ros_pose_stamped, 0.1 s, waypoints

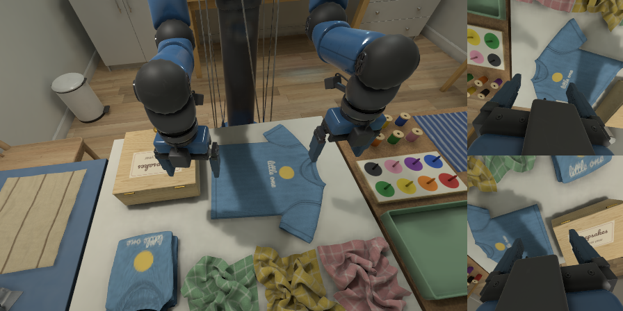R 570 -197 195, 0 1 -100, -18 -98 -1, 94. L 571 133 197, 0 1 -100, 0 -100 -1, 94. Base. Camera 841 -122 609, -58 4 -81, 12 99 -4
right_pose: {position: {x: 0.5697, y: -0.1967, z: 0.1952}, orientation: {x: -0.996, y: 0.089, z: 0.000, w: 0.003}}
right_gripper: {position: 0.0940}
left_pose: {position: {x: 0.5708, y: 0.1327, z: 0.1974}, orientation: {x: -1.000, y: 0.000, z: 0.001, w: 0.005}}
left_gripper: {position: 0.0940}
base: {forward: 0.0000, left: 0.0000, turn_left: 0.000}

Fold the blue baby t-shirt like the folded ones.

right_pose: {position: {x: 0.5695, y: -0.1908, z: 0.1967}, orientation: {x: -0.996, y: 0.086, z: -0.001, w: 0.001}}
left_pose: {position: {x: 0.5704, y: 0.1396, z: 0.1963}, orientation: {x: -1.000, y: 0.000, z: 0.000, w: 0.000}}
base: {forward: 0.0000, left: 0.0023, turn_left: 0.002}
